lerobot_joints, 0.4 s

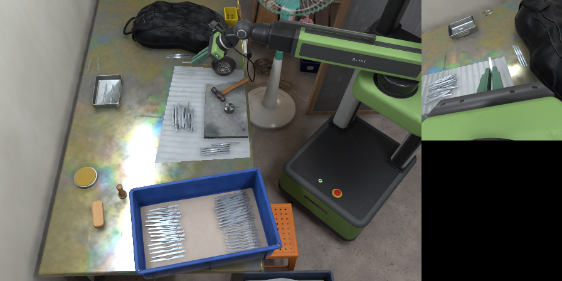R joints 62 68 10 -45 166, 441 -664 101, 44 -57 -69, -79 -61 0, 6. Torso joints 518. Camera 1237 188 1250, -40 -39 -83, -69 72 0
{"j1.pos": 61.8, "j2.pos": 67.9, "j3.pos": 9.8, "j4.pos": -44.7, "j5.pos": 166.3, "grip.pos": 6, "t1.pos": 518.3}

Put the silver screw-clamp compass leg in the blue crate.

{"j1.pos": 61.7, "j2.pos": 69.3, "j3.pos": 9.7, "j4.pos": -45.1, "j5.pos": 166.4, "grip.pos": 3, "t1.pos": 566.1}
